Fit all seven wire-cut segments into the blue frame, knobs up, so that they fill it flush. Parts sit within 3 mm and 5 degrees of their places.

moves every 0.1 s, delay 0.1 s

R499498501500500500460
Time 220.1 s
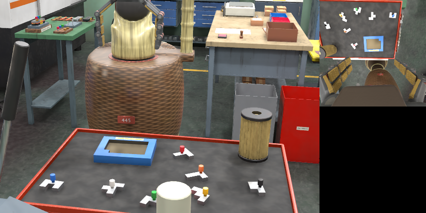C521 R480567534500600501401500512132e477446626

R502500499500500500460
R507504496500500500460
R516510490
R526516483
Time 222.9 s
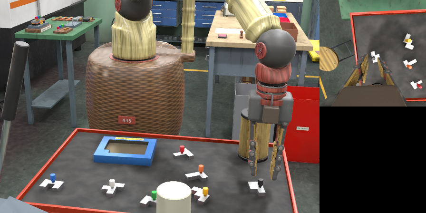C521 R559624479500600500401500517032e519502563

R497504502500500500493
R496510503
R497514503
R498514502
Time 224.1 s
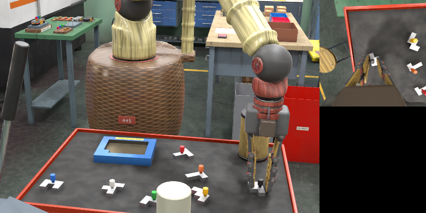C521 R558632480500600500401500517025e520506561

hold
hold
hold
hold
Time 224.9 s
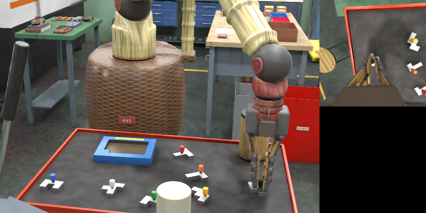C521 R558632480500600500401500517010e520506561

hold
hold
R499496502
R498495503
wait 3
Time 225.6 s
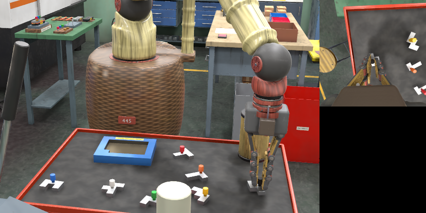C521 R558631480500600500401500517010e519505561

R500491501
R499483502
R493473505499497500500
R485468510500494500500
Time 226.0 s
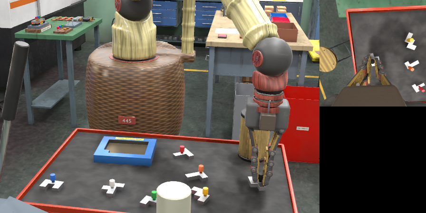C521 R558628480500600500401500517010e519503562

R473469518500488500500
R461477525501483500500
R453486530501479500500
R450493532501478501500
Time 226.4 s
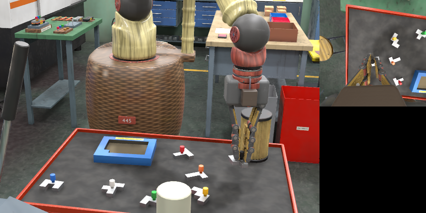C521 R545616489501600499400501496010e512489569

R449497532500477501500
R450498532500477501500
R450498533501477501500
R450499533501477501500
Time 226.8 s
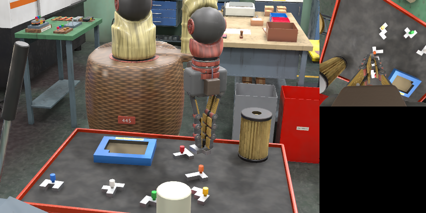C521 R523616502501600499407500463010e500477577

R449498533500477501500
R449498533500477501500
R449498533501477501500
R450499532501478501500
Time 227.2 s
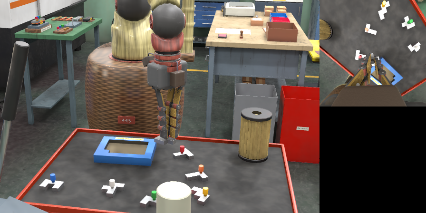C521 R504616514501600499423500437010e490469586

R450499531500478501500
R451499531500478502500
R456501528500480502500
R463504524501483501500e484496502
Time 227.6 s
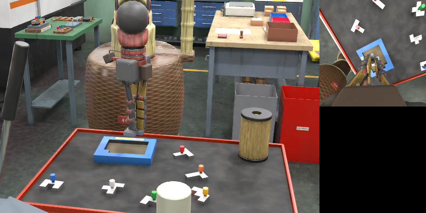C521 R481616529501600499451500413010e479464593

R471506518501487501500
R478509513500491501500
R488510508500495501500
R495508504
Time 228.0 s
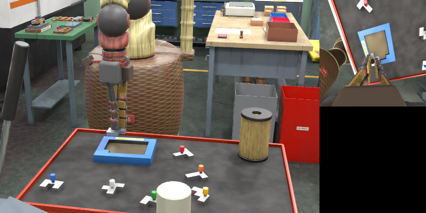C521 R470619536501600500466500406009e473463595

hold
R500500501500500500500
hold
R499498501
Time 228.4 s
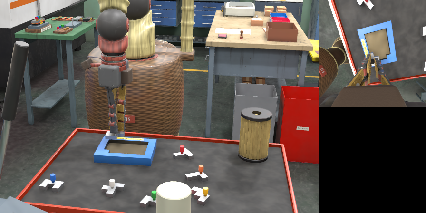C521 R470622537500600500468500405009e473464593

hold
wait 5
R501499501
R502501501
R502503501500499500500
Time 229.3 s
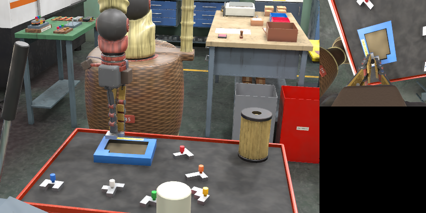C521 R470622537500600500468500405009e473464593

R501504500
R499503500
R499503501
R499503501
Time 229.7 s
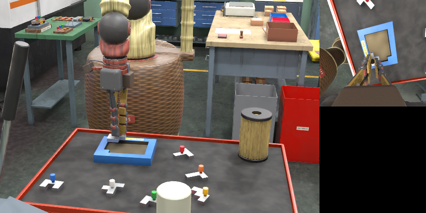C521 R470624536500600500468500405009e473466591

R499502501
R499502501
R499502501
R499502502
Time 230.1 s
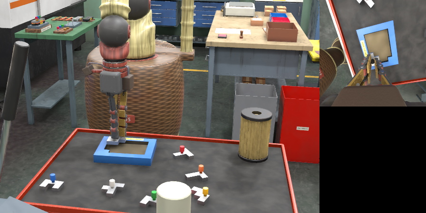C521 R470626536500600500468500405009e473467590

R498500502
R498500502
R498500503
R498501502
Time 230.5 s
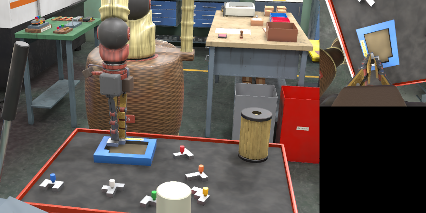C521 R470628537500600500469500405009e473467589

R498501502
hold
hold
R499498501500500500500
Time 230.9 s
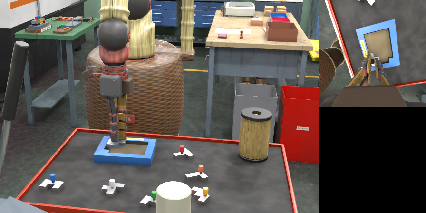C521 R470629537500600500469500405009e473468589

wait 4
R499498501500500500510
hold
hold
hold
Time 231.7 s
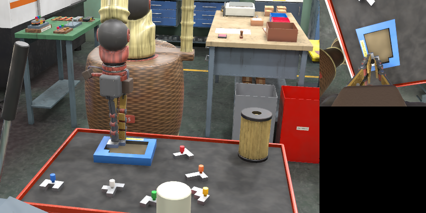C521 R470629537500600500469500405009e473468589

hold
hold
hold
hold
R499496502
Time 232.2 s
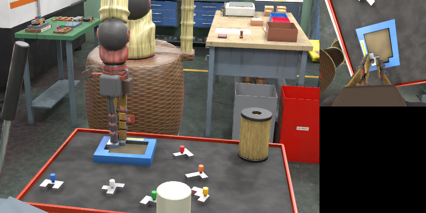C521 R470628537500600500469500405020e473468589

R499490502
R501484500499500500512
R504481497499499500500
R513484491500495500500
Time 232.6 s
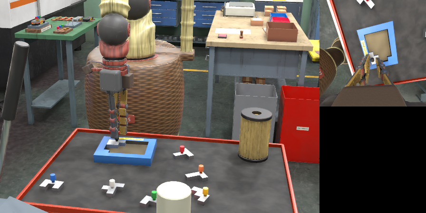C521 R471624536500600499469499405020e473466591

R525488482501490500500
R536492474501487500500
R543495469500485500500
R546497467499483500500
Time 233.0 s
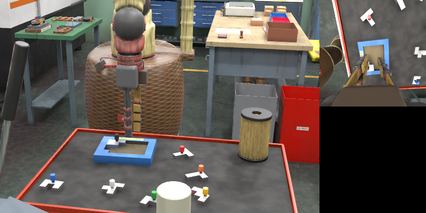C521 R483620527500600500484500401032e479466590

R546498468499483499500
R546497467500483499500
R546498467500483499500
R545499467499483499500
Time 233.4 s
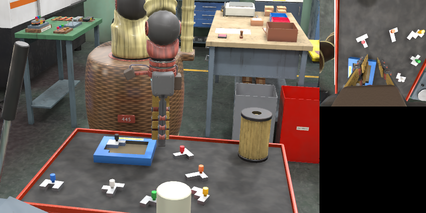C521 R503620512499600501510501400032e489471583

R542501470499484499500
R536502474499486499500
R529505480499489499500
R519507486499493499500
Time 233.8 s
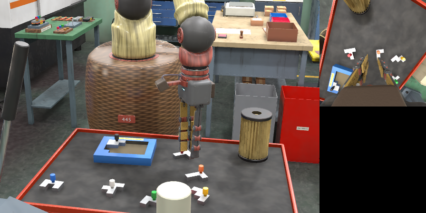C521 R521621500499600500532501405032e498479575

R509508493499497499500
R502506499499499499500
hold
hold
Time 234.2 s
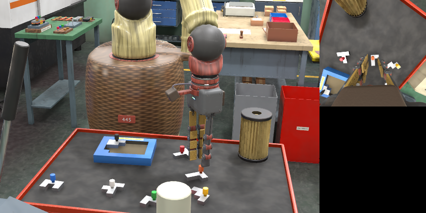C521 R525625497500600500536500407032e502484571

R499498501
hold
hold
R499502501
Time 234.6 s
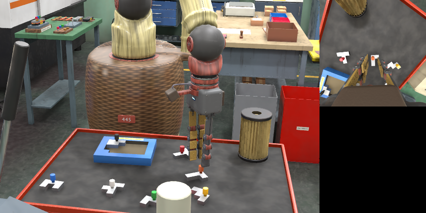C521 R525625497500600500536500407032e502484571

R499505501500500500493
R499509502
R500511501
R499510501
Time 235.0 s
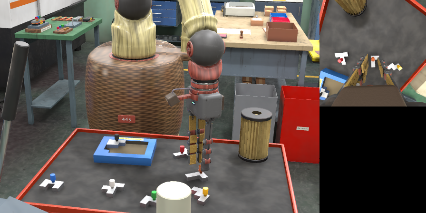C521 R525628497500600500536500407032e502485570

R499505501
R499501502
hold
hold
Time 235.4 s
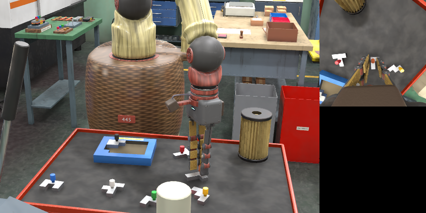C521 R525631497500600500536500407025e502487569

R499498501500500500475
hold
hold
hold
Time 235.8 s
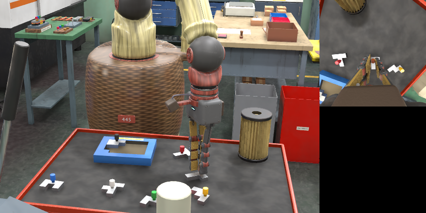C521 R525631497500600500536500407011e502487569

hold
hold
hold
hold
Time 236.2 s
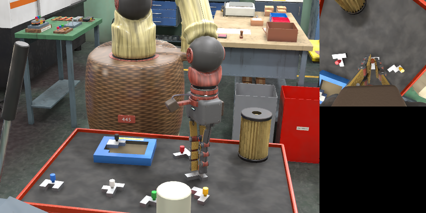C521 R525631497500600500536500407010e502487569

R499491501
R499483502
R496472505500501500500
R490465511500504500500
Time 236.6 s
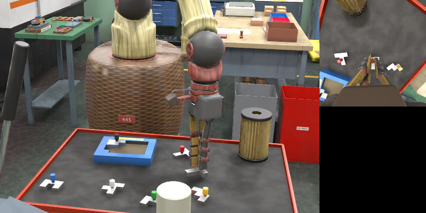C521 R525627497500600500536500407010e502485570

R480464520500508500500
R471471531500511500500
R465483538500514500500
R461491541501516500500
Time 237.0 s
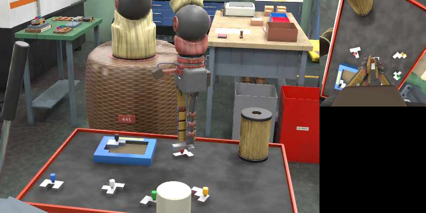C521 R515614507500600499523499403010e496474580

R460497542501516500500
R461499541501516500500
R465502537501515501500
R469504532501513501500
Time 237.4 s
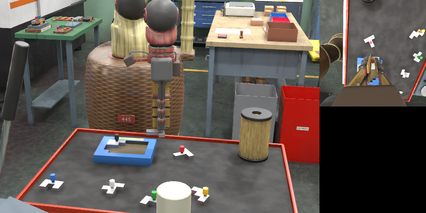C521 R499614524501600499499499400010e487465591

R476507524501509501500
R483510518501506500500
R491510510500504500500
R496508504
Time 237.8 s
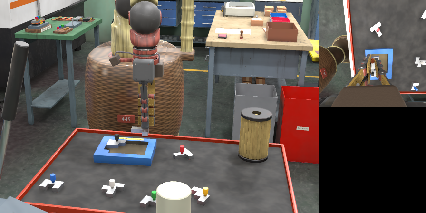C521 R490618534501600500487500401010e483463595

hold
hold
R499498502
hold
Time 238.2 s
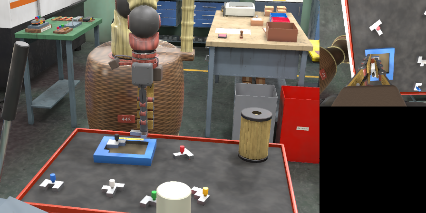C521 R490619534500600500486500401010e483464594

R499498501
hold
R500498500
hold
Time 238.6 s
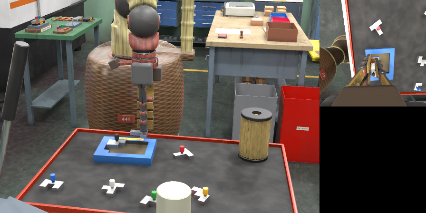C521 R489620534500600500486500401010e483464594

hold
R499498501
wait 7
R499499501
R499501501500499500500
R499503502
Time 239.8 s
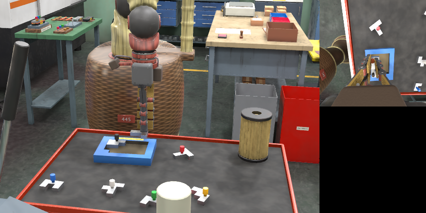C521 R490620534500600500486500401010e483464594

R499504502
R499503501
R500503500
R500503501
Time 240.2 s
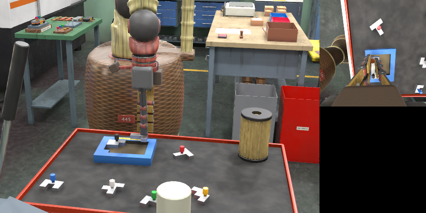C521 R490622534500600500487500401010e483466592

R499504501
R499503501
R499503501
R499503502
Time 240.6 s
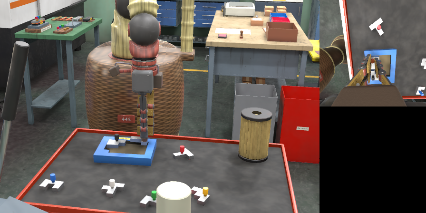C521 R490624534500600500487500401010e483467591

R499503502
R499502501
R499502501
R500502501
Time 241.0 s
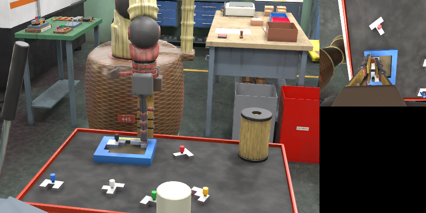C521 R490627534500600500487500401010e483468589

R501501502
R501500502
R501500502
R500500502
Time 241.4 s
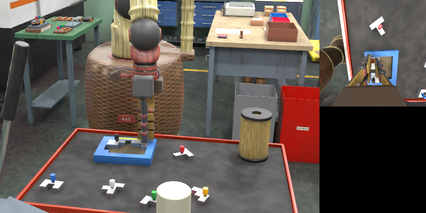C521 R490628534500600500487500401010e484469589

R500501501
hold
hold
R499500501
R499499500500500500510
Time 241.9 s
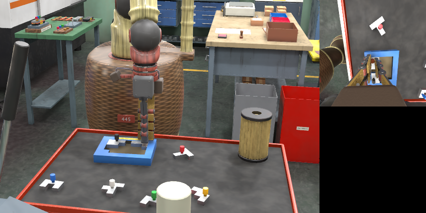C521 R490628534500600500487500401010e484469588

R499499500500500500509
R499499501
hold
hold
